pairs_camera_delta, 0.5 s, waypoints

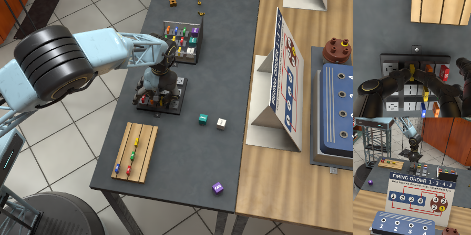R -56 -71 1357, -1 50 87, -98 -17 8, 2, tips 0 -14 174, 30 94 177, 0 11 177, -30 98 175. Camera 1177, -5 -52 -85

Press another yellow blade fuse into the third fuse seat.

rotation rx=-0.4 ry=-0.1 rz=+0.6 grip=-2 thumb thumb_x=+0 thumb_y=+5 thumb_z=-2 index index_x=+0 index_y=+0 index_z=+0 middle middle_x=+0 middle_y=-9 middle_z=-3 ring ring_x=+0 ring_y=+0 ring_z=+0
